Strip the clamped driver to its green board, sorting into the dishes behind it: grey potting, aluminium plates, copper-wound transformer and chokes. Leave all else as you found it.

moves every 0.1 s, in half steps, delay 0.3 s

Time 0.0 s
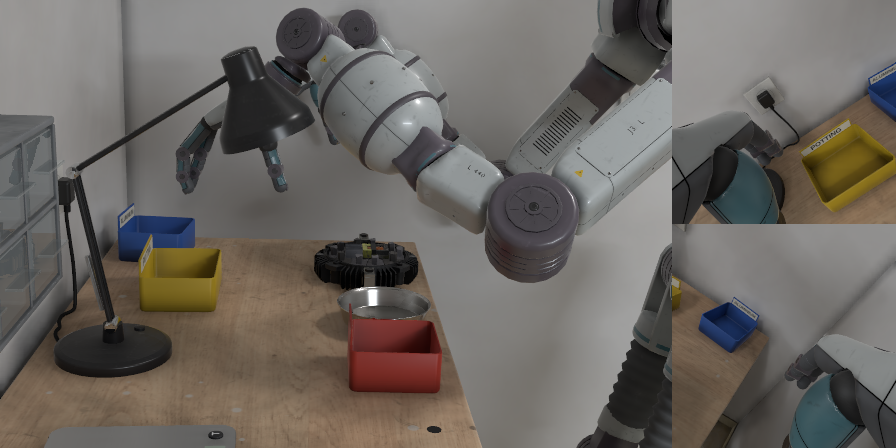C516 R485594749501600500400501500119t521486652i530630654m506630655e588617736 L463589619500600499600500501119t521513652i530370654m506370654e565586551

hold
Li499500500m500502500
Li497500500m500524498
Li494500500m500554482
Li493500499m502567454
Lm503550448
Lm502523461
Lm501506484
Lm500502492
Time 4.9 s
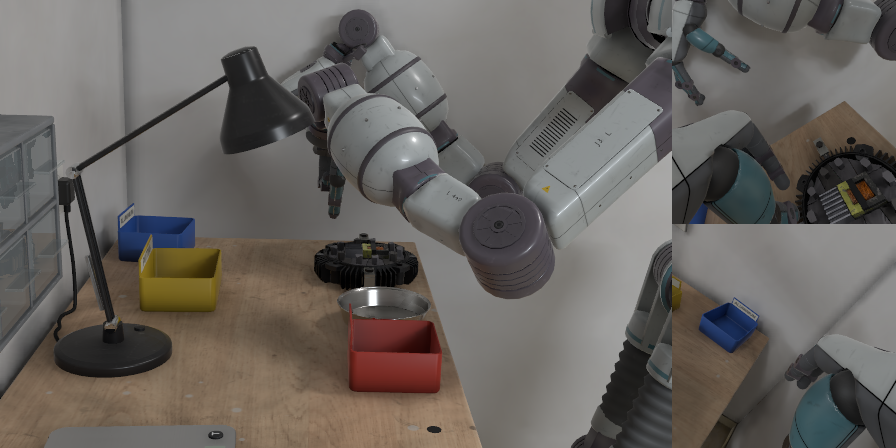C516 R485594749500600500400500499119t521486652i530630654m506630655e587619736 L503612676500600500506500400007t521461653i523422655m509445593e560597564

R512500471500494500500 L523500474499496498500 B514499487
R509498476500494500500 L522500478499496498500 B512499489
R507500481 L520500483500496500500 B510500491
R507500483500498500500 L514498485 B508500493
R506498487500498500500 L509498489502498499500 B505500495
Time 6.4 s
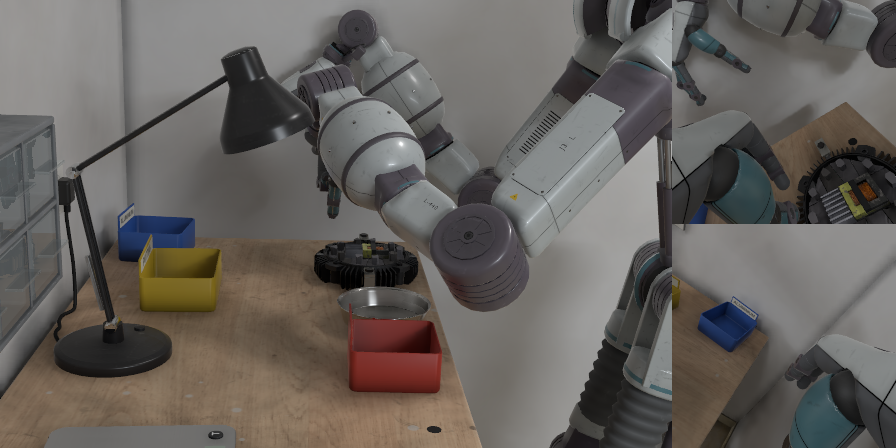C516 R485594750501600500400501500119t521486652i530630654m506630655e584621736 L502612676500600500506500400007t521461653i523422655m509445593e551599559

L503542489
L502552493
L501548497
L500534500
L501516502
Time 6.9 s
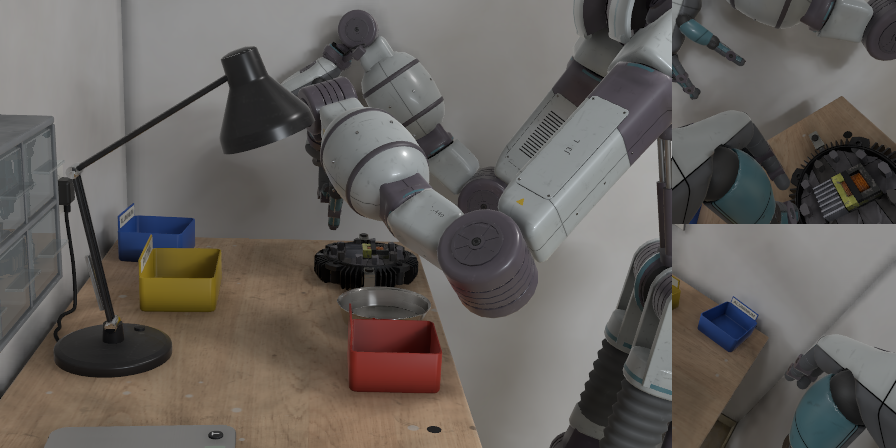C516 R485594750501600500400501500119t521486652i530630654m506630655e584621736 L503618674500600500506500400007t521461653i523422655m509445593e554601557

hold
hold
hold
L500508500
L500516500498502501500
L500524500
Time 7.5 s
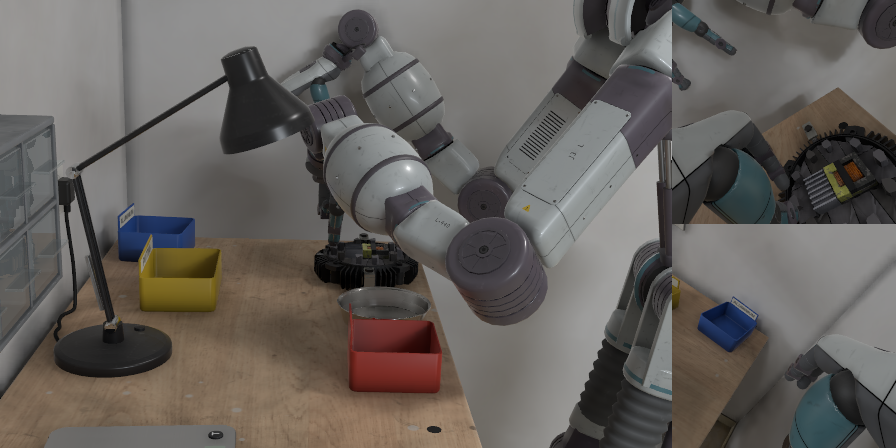C516 R485594750501600500400501500119t521486652i530630654m506630655e584621736 L503624674500600501506501400007t521461653i523422655m509445593e557603557

L500524500
L500520500
L500514500
Lt500498500i500501500
L500510500t500495500i500504500
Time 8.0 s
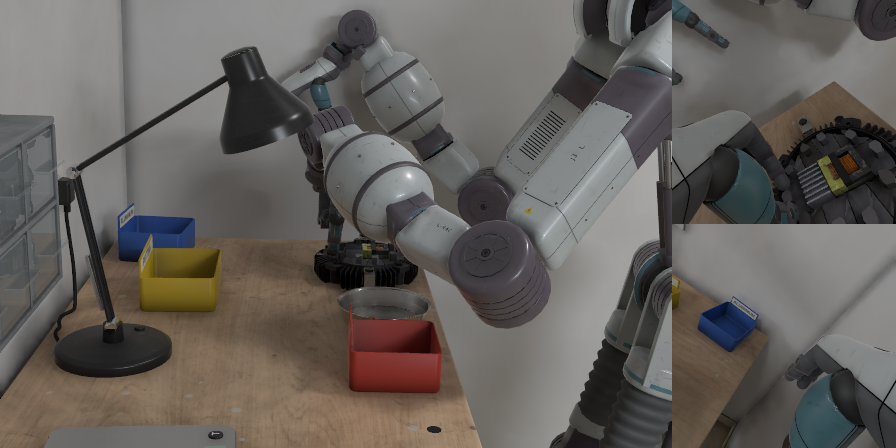C516 R485594750501600500400501500119t521486652i530630654m506630655e584621736 L503629674500600500505500400006t521461653i523422655m509445593e558604557

hold
Li500504500
Lt501495500i500499500
Lt501495500i500499500
hold
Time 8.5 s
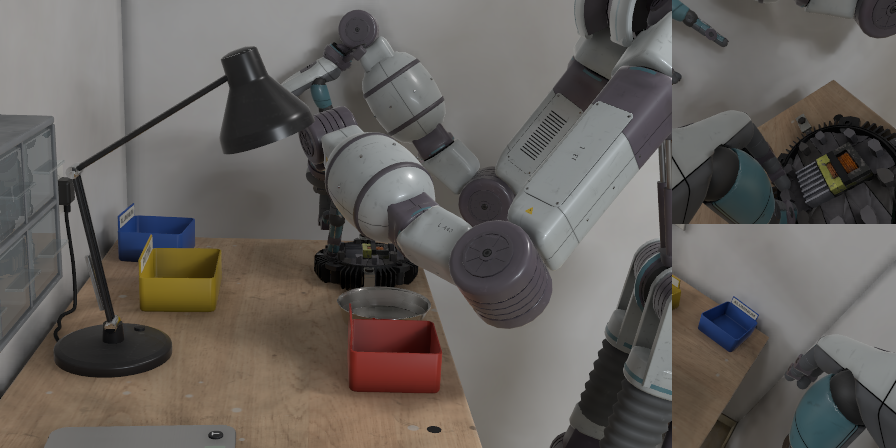C516 R485594750501600500400501500119t521486652i530630654m506630655e584621736 L503630674499600499505499400003t520459653i524424655m509446593e558604557

Lt501493500
Lt501495499i500504499
Lt502488496i502512496m500500497
Lt503480492i503520493m500501496
Lt503478492i504521493
Lm500500496
Lm500500496
Lm500500496
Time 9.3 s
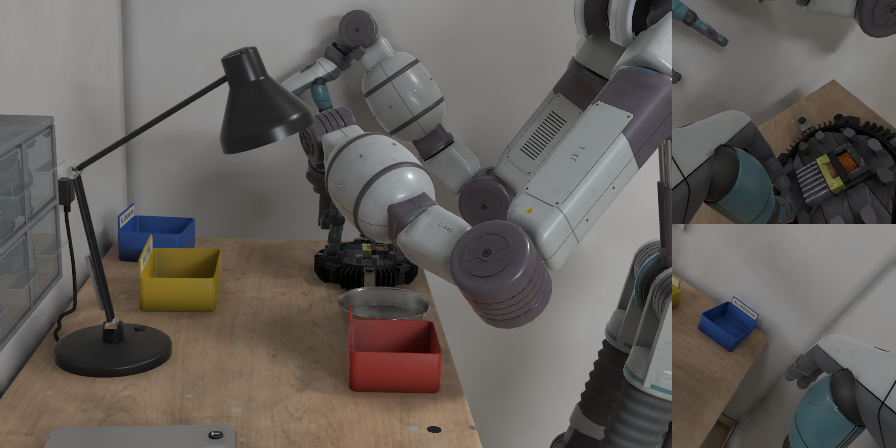C516 R485594750501600500400501500119t521486652i530630654m506630655e584621736 L503630674499600499505499400000t521455653i524426654m509446590e558604557

L501510502501500497500m500500496
hold
Lm500500496
hold
L501504502m500499497
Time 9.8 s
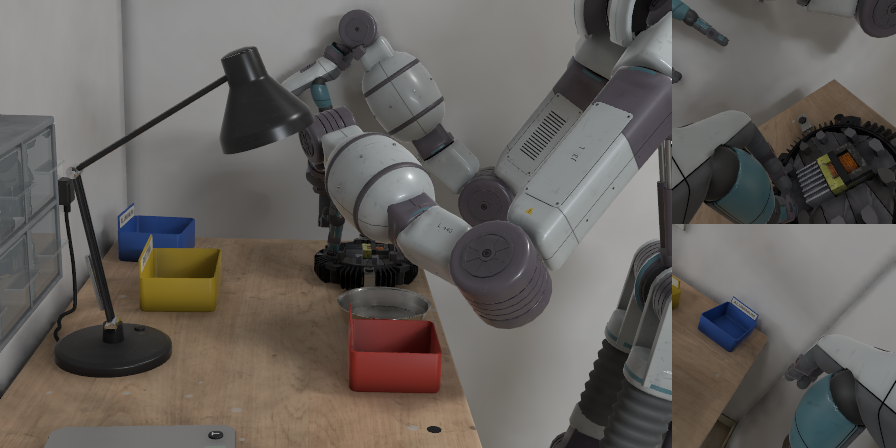C516 R485594750501600500400501500119t521486652i530630654m506630655e584621736 L503630674500600499506499400000t521455653i525426655m509446585e558604557

L501498502
L501496502
L501494502m500499499
L501490502
L501488502
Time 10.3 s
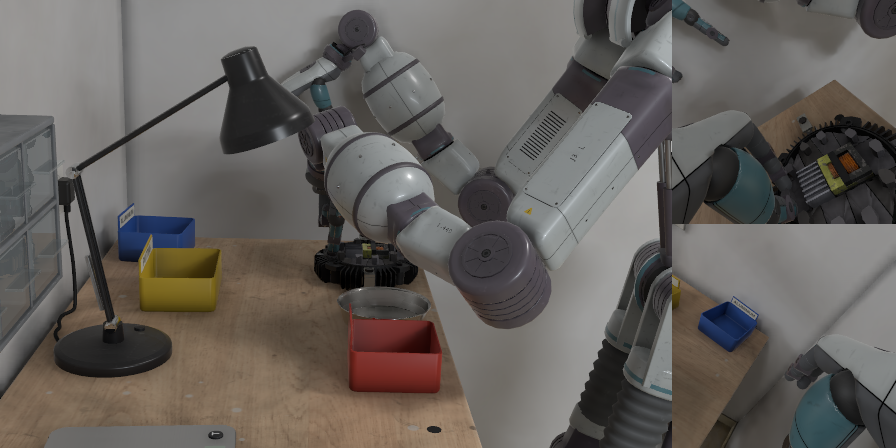C516 R485594750501600500400501500119t521486652i530630654m506630655e584622736 L503629674500600499506499400000t521455653i525426655m509445580e558604557

L501486502
L500490500
L500488500
L500486500
Lt504482494i501517494m500500499
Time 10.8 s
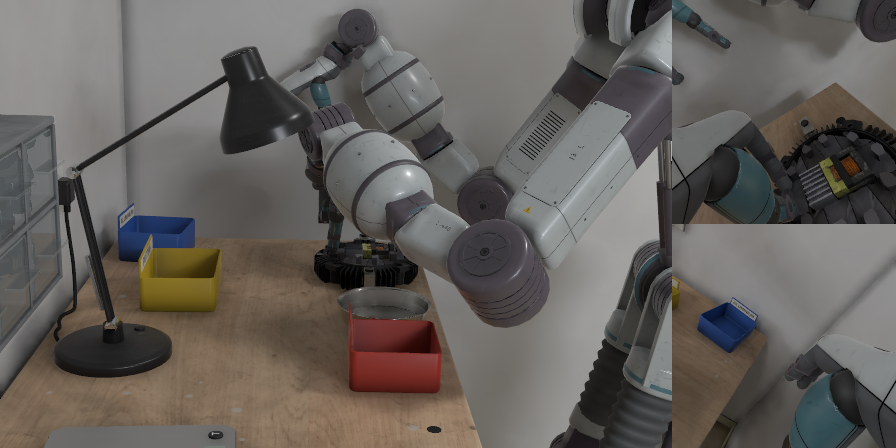C516 R485594750501600500400501500119t521486652i530630654m506630655e584621737 L503628674500600500506500400000t521455653i525426655m509444579e557604557

L502502499t505489497i500511497
Lt505492497i500508497
hold
hold
Lt504490498
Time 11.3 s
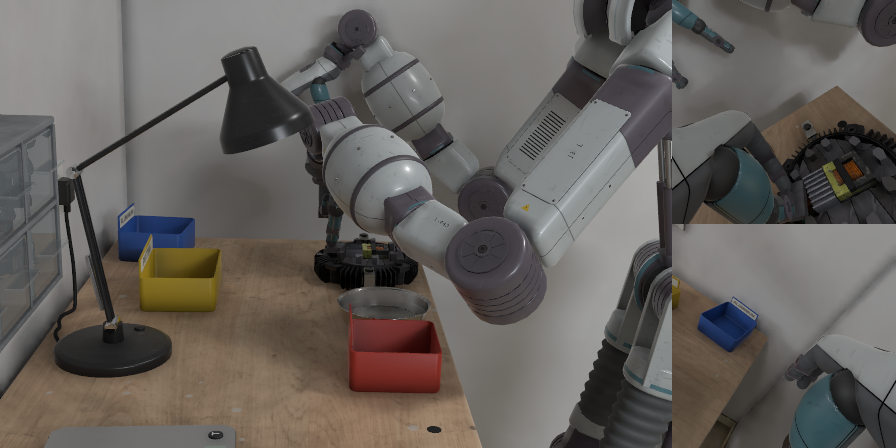C516 R485594750501600500400501500119t521486652i530630654m506630655e584621736 L503625674500600500505500400000t518454653i524426655m509444578e556603557

L497490499t503491498i501507498
L491470497500498500500t503492498i501506498
L474460492500488500500t503493498
L456466487500474500500i501506499m500500501
L446480482500466500500t503494499
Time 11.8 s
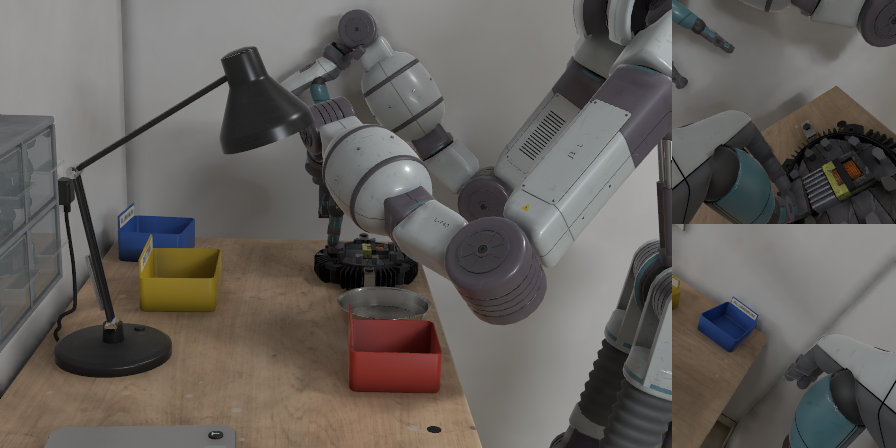C516 R485594750501600500400501500119t521486652i530630654m506630655e584621736 L502624674500600500506500400000t521455653i524425655m509444578e555602557

L443488480500464500500t502494499i501506499
L444494482500464500500t502493498i501507498
L446496484501464502500t502492497i501508497
L446498482501464502500t502490497i501509497
L446500482500462500500i501510497
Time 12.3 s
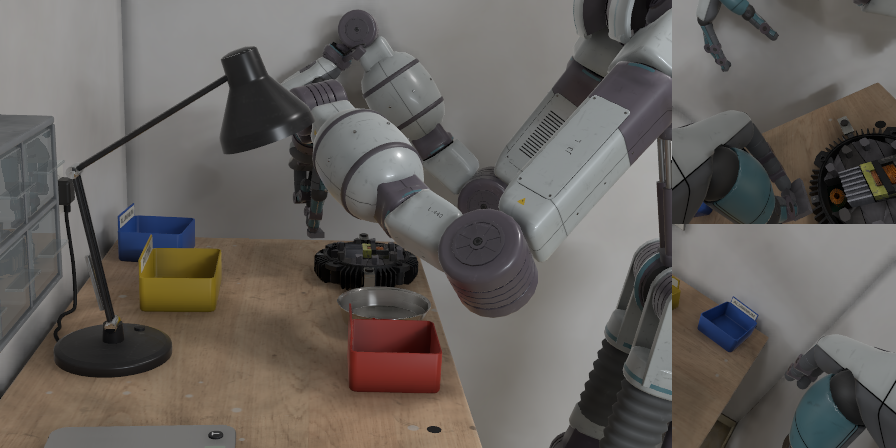C516 R485594750501600500400501500119t521486652i530630654m506630655e584621736 L490617670501600500531499405000t521455653i524425655m509444579e553600557

L446500482498462501500t502488497i502511497
L444500482499464503500
L444502482499464503500
L446502484499464503500m500500499
L446500484501462502500
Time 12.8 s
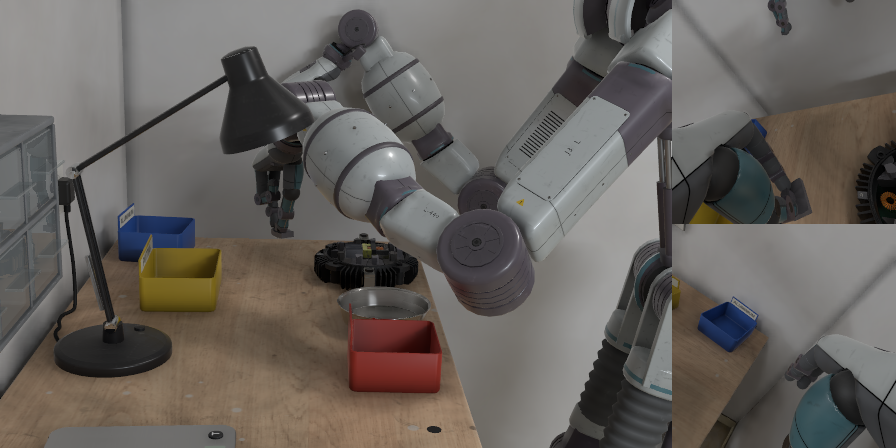C516 R485594750501600500400501500119t521486652i530630654m506630655e584621736 L475616665501600500562499421000t521455653i524425655m509444579e552601559

L446500482501462502500
L444500482498464501500
L444500484498464501500
L444502482499464503500
L444504482499464503500
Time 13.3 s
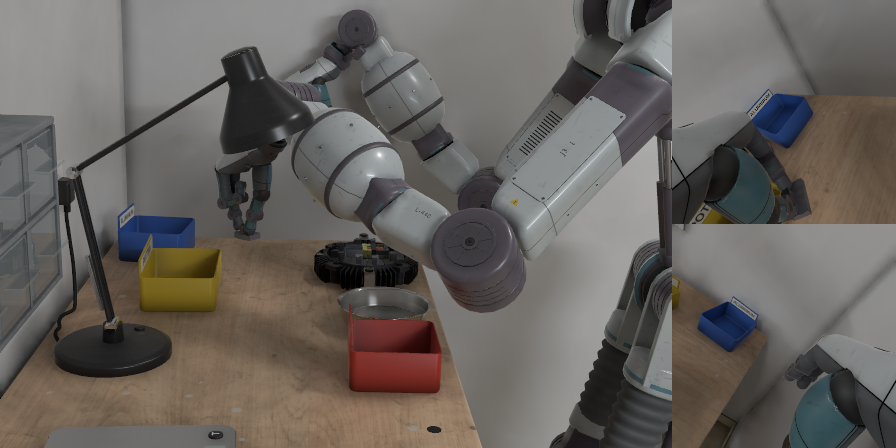C516 R485594750501600500400501500119t521486652i530630654m506630655e584621736 L462617661501600501583500444000t521455653i525425655m509444578e551601563

L444506482499468503500
L448510483498480501500
L463510489498490501500
L481506493
hold
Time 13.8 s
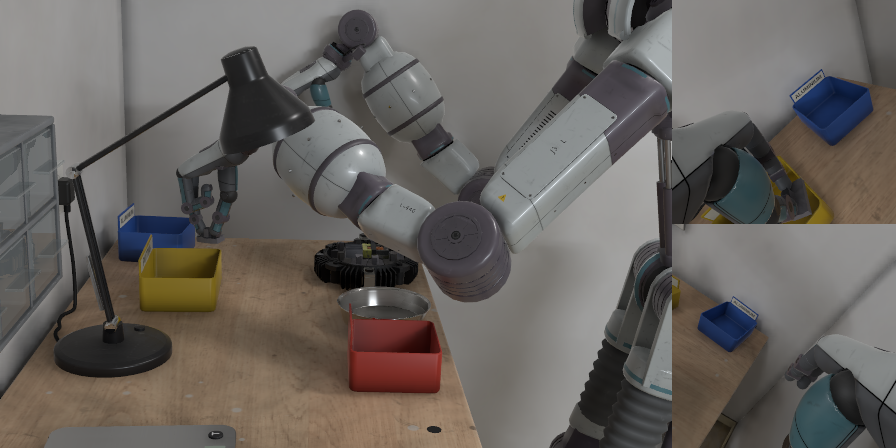C516 R485594750501600500400501500119t521486652i530630654m506630655e584621736 L445618656501600500597499475000t521454653i525425655m509444578e546600572

Lt502493498i500508498
Lt502496499i500505499m500500501
L501510502m500500502
L501530502
L500554500m500501502
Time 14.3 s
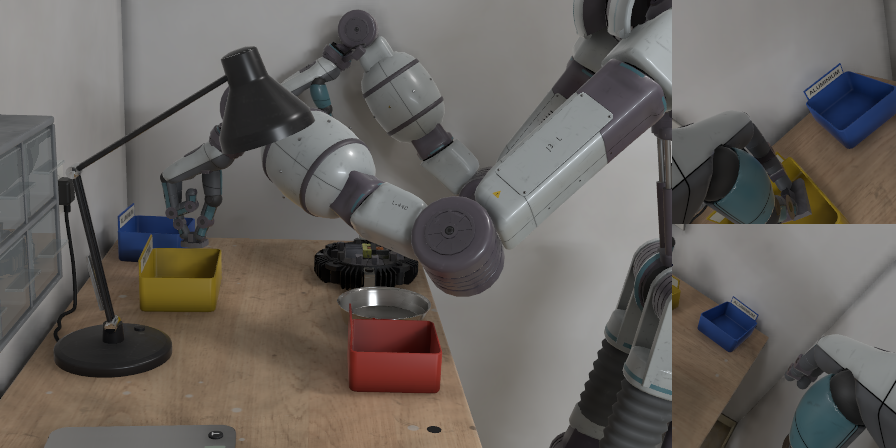C516 R485594750501600500400501500119t521486652i530630654m506630655e584621736 L441619654500600500598500478000t521455653i524425655m509444578e546600573

L500572500
L500568500501500502500
L500550500
L500528500t501497499i500503499
L500514500t500499500i500500501
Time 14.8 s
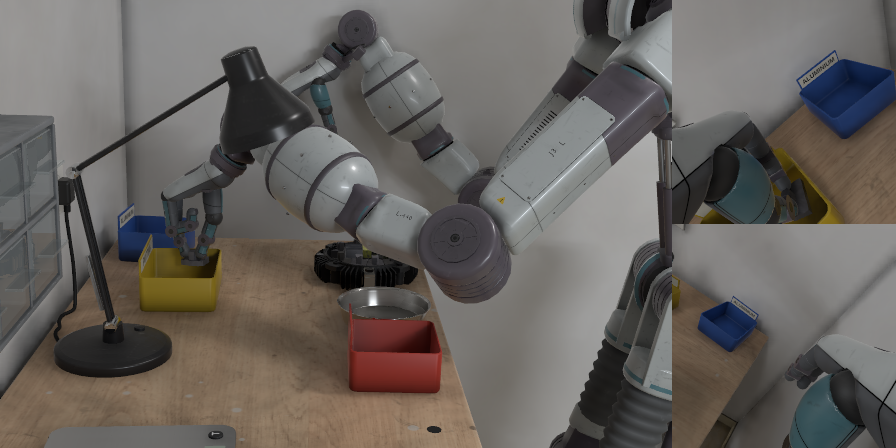C516 R485594750501600500400501500119t521486652i530630654m506630655e584621736 L441631654501600500598499478000t521455653i524425655m509445581e550604574

Lt500501500i500499500
Li500499500
Lt500501500i500498500
Lt500501500i500498500
Lt500504500i499495500
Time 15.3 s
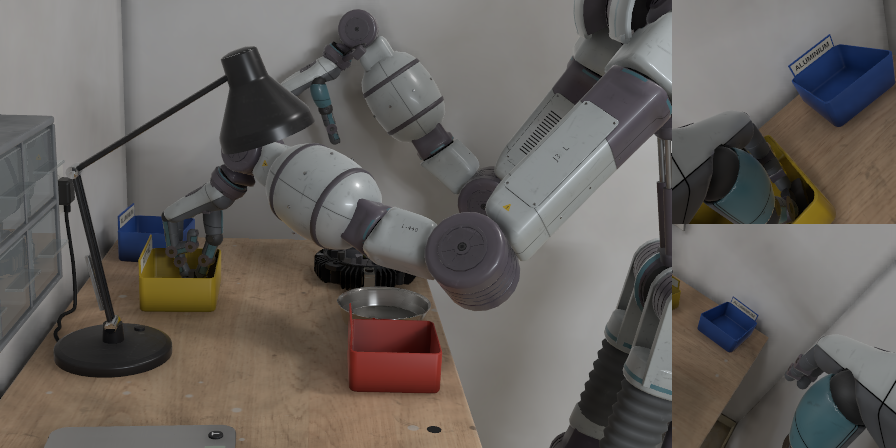C516 R485594750501600500400501500119t521486652i530630654m506630655e584621736 L441636654500600500598500478002t521457654i524424656m509445581e551605574

Lt500504500i499494500
Li499493500
Li499494500
L500488500i500495500
L500464500i500501500
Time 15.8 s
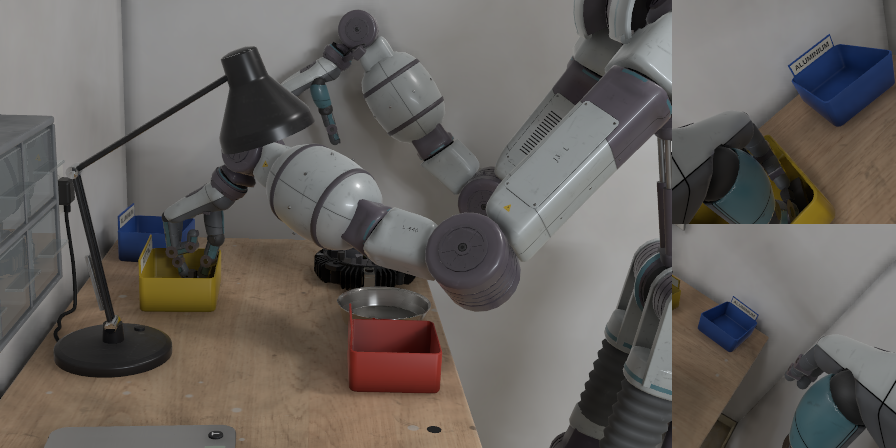C516 R485594750501600500400501500119t521486652i530630654m506630655e584621736 L441636654500600500598500478007t521460654i523421655m509445581e551606574

L507438502500502500500t501502500i501504500m500500502
L520422502500504500500i500505500m500501507
L540430506500512500500t500501500m500499506
L563458511499526498500i500502500m500500505e507494464
L576484513499534498500m500499504e518500457
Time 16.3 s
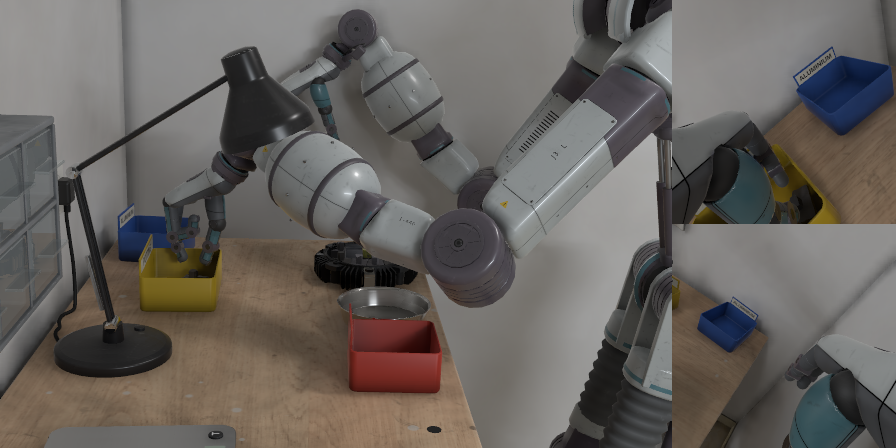C516 R485594750501600500400501500119t521486652i530630654m506630655e584621736 L443625655499600500597501477009t522462654i524420655m509446583e549603573

L578492515499536498500e522504457
L578496513499536498500m500500503
L578502515501536497500m500500502
L578502515501536497500m500500502
L578500515501538497500m500500502
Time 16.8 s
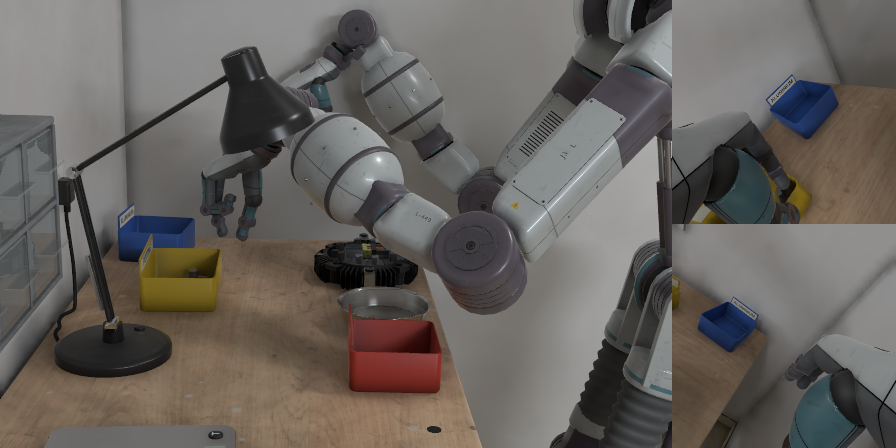C516 R485594750501600500400501500119t521486652i530630654m506630655e584621736 L462619658499600499587500450009t521462654i524422655m509445590e553603563

L578502515501538497500
L578502513499536498500
L578502513499536498500
L578504515501538497500
L578508515501536497500
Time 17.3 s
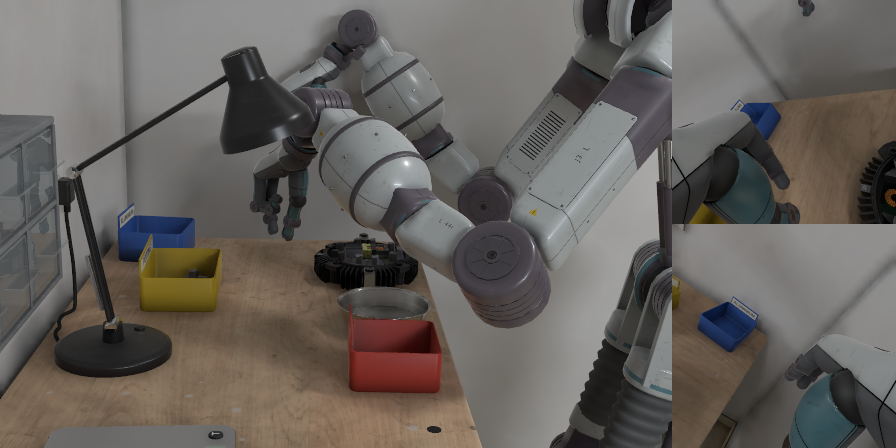C516 R485594750501600500400501500119t521486652i530630654m506630655e584621736 L481619662499600500568500426009t521462654i524422655m509445593e558604556

L580512514501536497500
L567520512499528498500
L549530509499516498500
L527526506
L509512503
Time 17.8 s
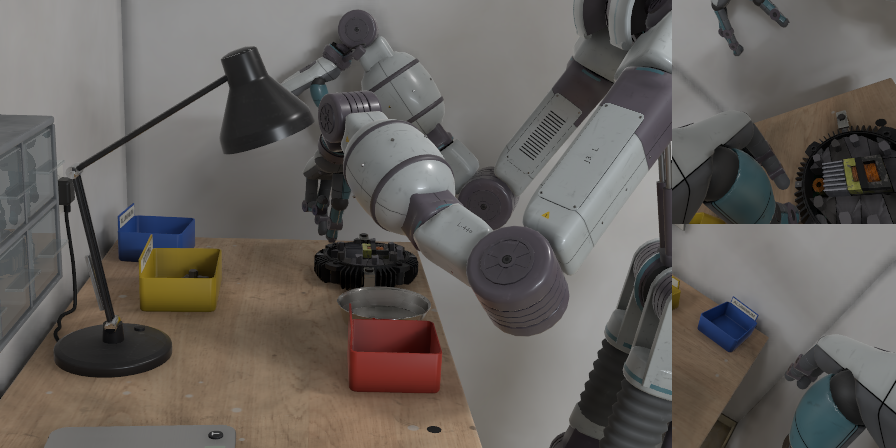C516 R485594750501600500400501500119t521486652i530630654m506630655e584621736 L503621666499600499539500408009t521462654i524422655m509445593e563604549

hold
hold
L502502499
L502508499
L500514500502502499500
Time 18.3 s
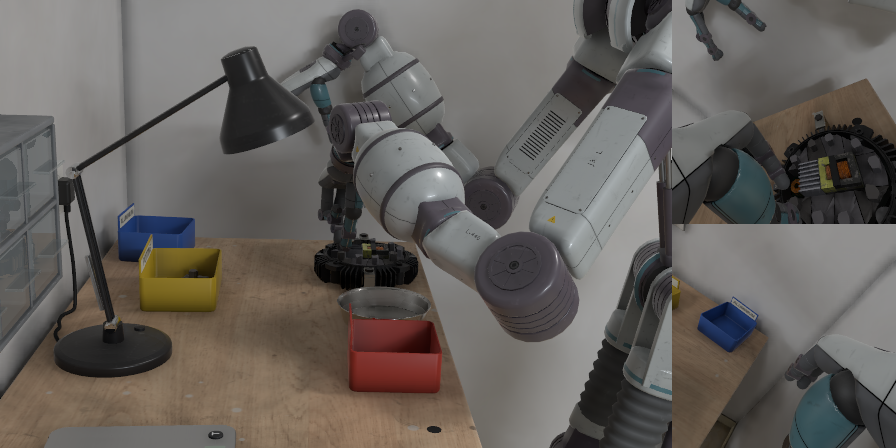C516 R485594750501600500400501500119t521486652i530630654m506630655e584621736 L507624667500600500536500407009t521462654i524422655m509445593e565605548

L500520500
L500522500500500500500
L500520500
L500514500
hold
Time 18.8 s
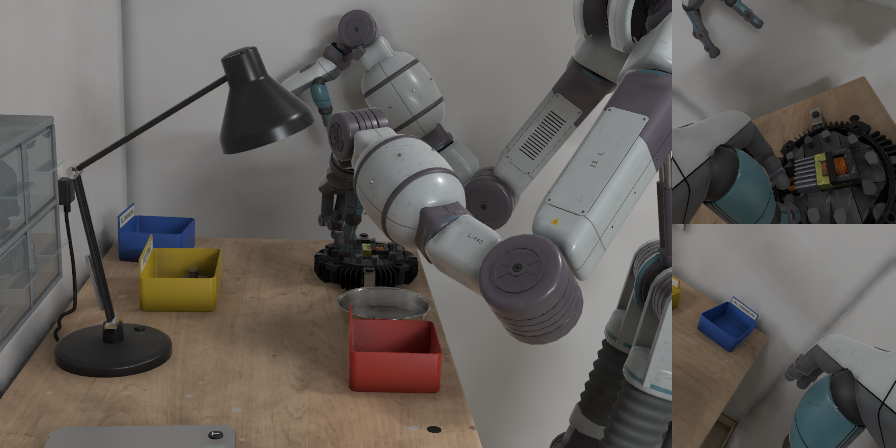C516 R485594750501600500400501500119t521486652i530630654m506630655e584621736 L507628667500600500536500407009t521462654i524422655m509445593e566606548

Lt500495500i500504500
Lt500494500i500505500
Lt501494500i501505500
Lt501494500i501505500
Lt500494500i500501500
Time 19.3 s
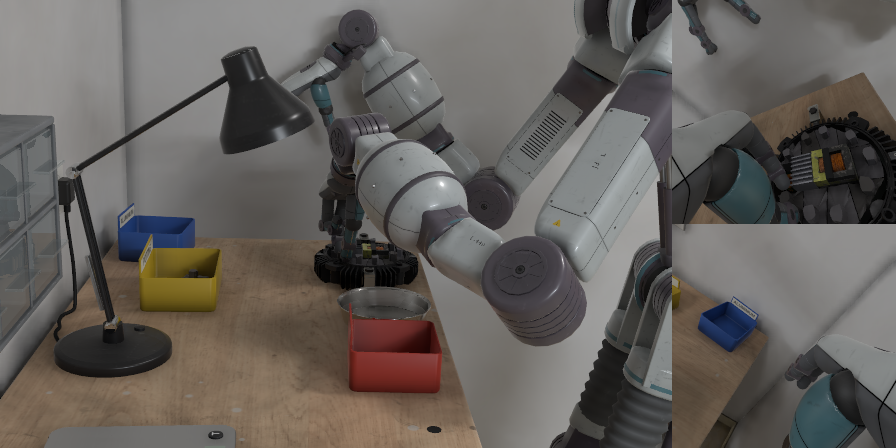C516 R485594750501600500400501500119t521486652i530630654m506630655e584621736 L507629667500600500536500407004t521460654i524424655m509445593e567607548

Lt500495499
Lt501490497i501509497m500500499
Lt502483494i503517494m500501496
Lt503478491i504523491
Lm500500496
Lm500500496
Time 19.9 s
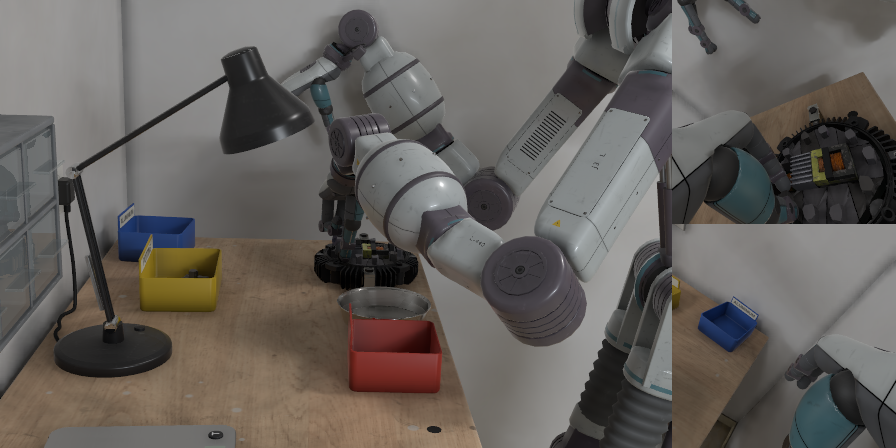C516 R485594750501600500400501500119t521486652i530630654m506630655e584621736 L507630666500600500536500407001t521457654i524426655m509445593e567607548

L500500500i504521492m500500496
L500498500m500500496
L498496501
L500492500m500500496
L501490502
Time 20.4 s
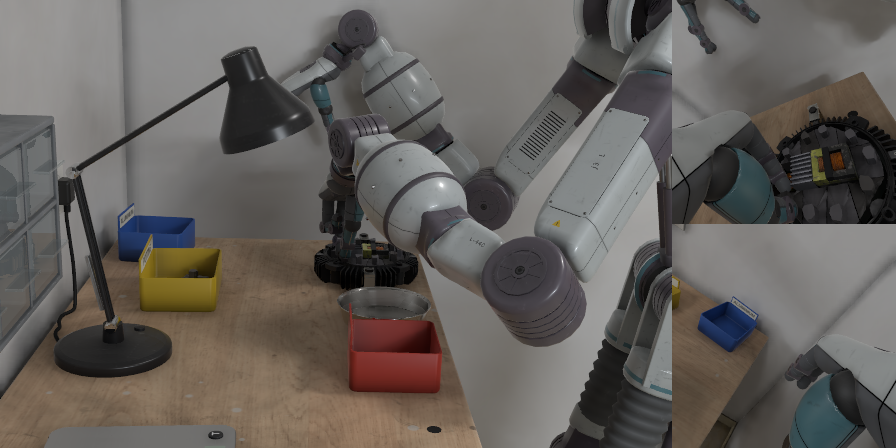C516 R485594750501600500400501500119t521486652i530630654m506630655e584621736 L507630667500600500536500407000t521456653i524428655m509446586e567607548

L501488502m500500496
L500486500
L502492499
L500490500m500499499
L500490500
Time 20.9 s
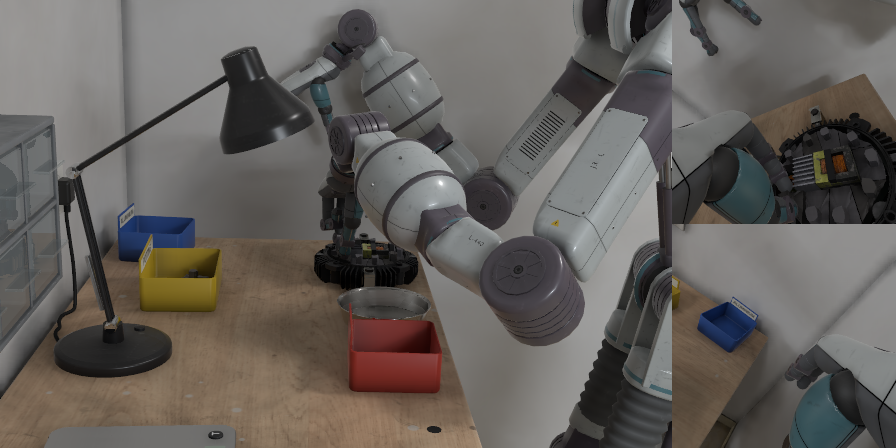C516 R485594750501600500400501500119t521486652i530630654m506630655e584621736 L507628667500600500536500407000t521456653i525428655m509446581e567606548

hold
hold
hold
hold
L500478500t503480494i502520493
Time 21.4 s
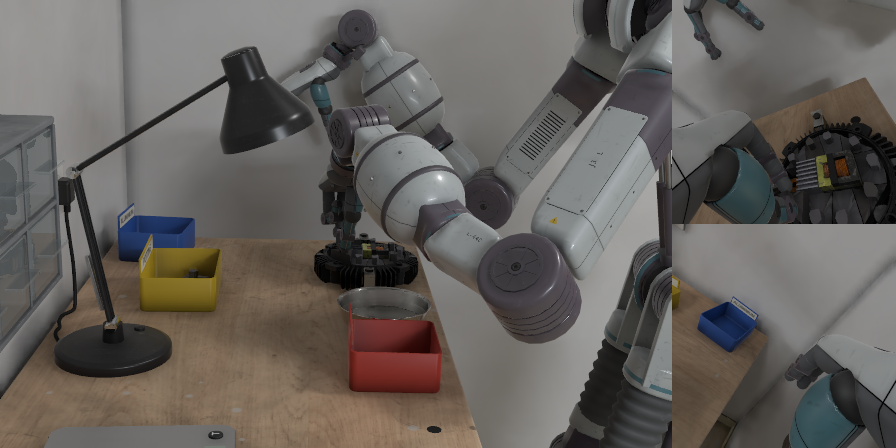C516 R485594750501600500400501500119t521486652i530630654m506630655e584621736 L507626667500600500536500407000t521456653i525428655m509445579e566606548

L496456499500498500500t503482495i502518494
L477444493500488500500t502484495i501516494
L458452486500478500500t502484495i502515495
L449466485500470500500t502485495i502514495
L449484485500466500500t502486496
L451492484500464500500i502513496
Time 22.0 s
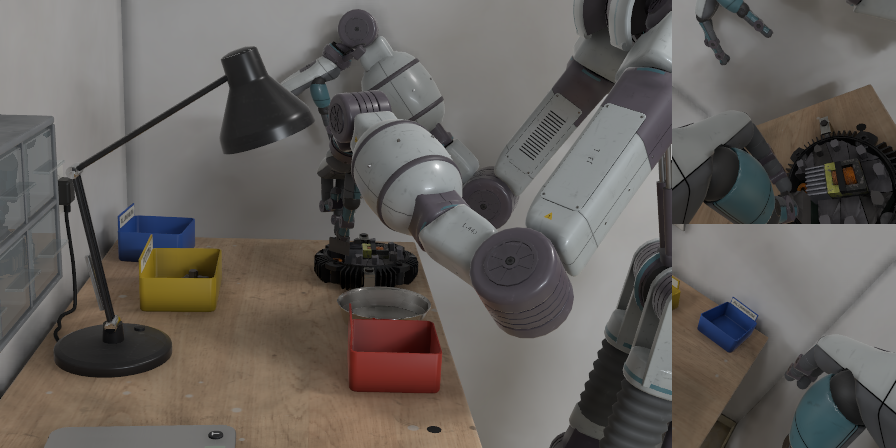C516 R485594750501600500400501500119t521486652i530630654m506630655e584621736 L504617666500600500541500409000t521456653i524428655m509445579e562603549

L451496484500464500500
L451498484498464501500t502486496
L451500484498464501500t502487496
L451500486499462503500
L453500486499462503500
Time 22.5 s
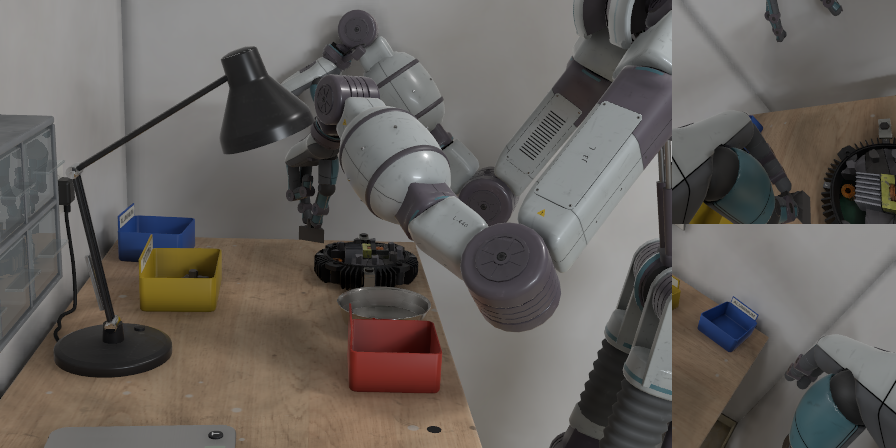C516 R485594750501600500400501500119t521486652i530630654m506630655e584621736 L491613662501600501565500424000t521456654i524427655m509445579e560603551

L451500486500464500500
L451500484500464500500
L451502484498464501500
L451502486498464501500
L451500486499464503500
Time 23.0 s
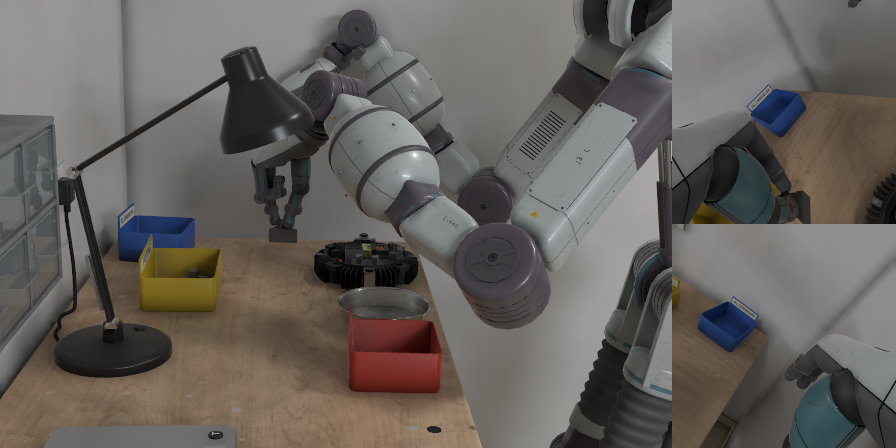C516 R485594750501600500400501500119t521486652i530630654m506630655e584621736 L478613658501600501587499451000t521456653i524427655m509445579e558605557

L451500484499464503500
L451500484498464501500i502513496
L451500486498464501500
L451502486498464501500
L451502484498464501500t501488496
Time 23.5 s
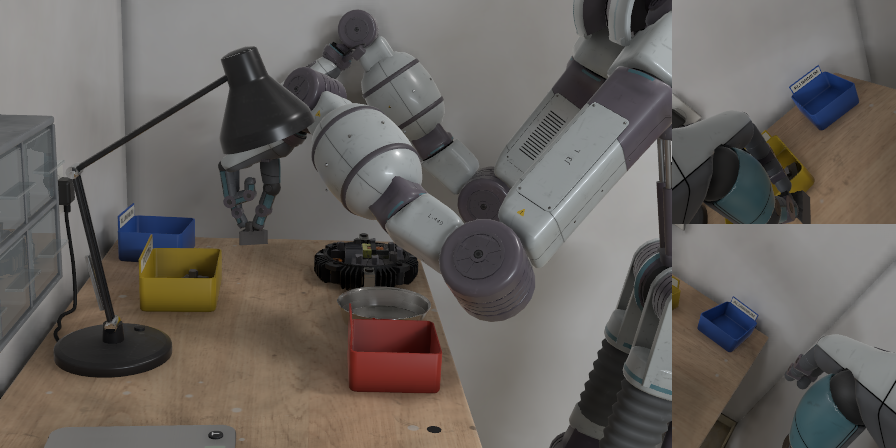C516 R485594750501600500400501500119t521486652i530630654m506630655e584621736 L463613653501600501599499486000t521456653i524427655m509445579e553605567

L449502485499464503500
L446504484499466503500
L449508485498474501500
L454512488498484501500
L472510492e489490504
